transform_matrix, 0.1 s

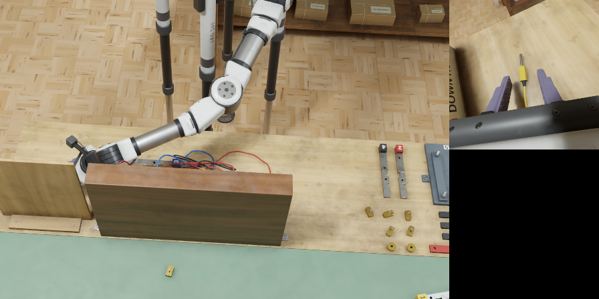R 223 -754 37, -58 -40 -70, -57 82 1, 44. Base. Camera 1234 -1007 1596, -42 36 -83, 61 79 3
matrix: -0.572 -0.575 -0.585 0.223 -0.411 0.818 -0.402 -0.754 0.710 0.010 -0.704 0.037; gripper: 0.044
base: 0.000 0.000 0.000

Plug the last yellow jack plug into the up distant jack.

matrix: -0.574 -0.568 -0.589 0.220 -0.400 0.823 -0.403 -0.757 0.714 0.004 -0.700 0.034; gripper: 0.023
